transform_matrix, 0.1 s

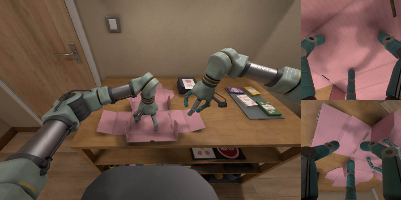R 489 -201 118, -1 22 -97, -1 97 22, 47, tips 0 -34 147, 26 15 147, -26 15 146. L 502 2 17, 0 -1 -100, 1 100 -1, 111, tips 0 65 146, 53 -33 146, -56 -31 147. Base. Head -1 42. Camera 108 -2 525, 74 -1 -67, -1 -100 0
right matrix: -1.000 -0.012 -0.007 0.489 -0.013 0.974 0.225 -0.201 0.004 0.225 -0.974 0.118; gripper: 0.047; thumb: 0.000 -0.034 0.147; index: 0.026 0.015 0.147; middle: -0.026 0.015 0.146
left matrix: -1.000 0.007 0.000 0.502 0.007 1.000 -0.011 0.002 0.000 -0.011 -1.000 0.017; gripper: 0.111; thumb: 0.000 0.065 0.146; index: 0.053 -0.033 0.146; middle: -0.056 -0.031 0.147
base: 0.000 0.000 0.000
head: -0.011 0.733

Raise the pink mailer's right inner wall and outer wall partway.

right matrix: -1.000 -0.020 -0.009 0.497 -0.022 0.968 0.251 -0.218 0.004 0.251 -0.968 0.119; gripper: 0.032; thumb: 0.000 -0.027 0.145; index: 0.013 0.008 0.143; middle: -0.013 0.008 0.142
left matrix: -1.000 0.011 -0.006 0.500 0.011 1.000 0.001 0.004 0.006 0.000 -1.000 0.005; gripper: 0.117; thumb: 0.000 0.066 0.146; index: 0.057 -0.033 0.147; middle: -0.057 -0.033 0.147
head: -0.013 0.731
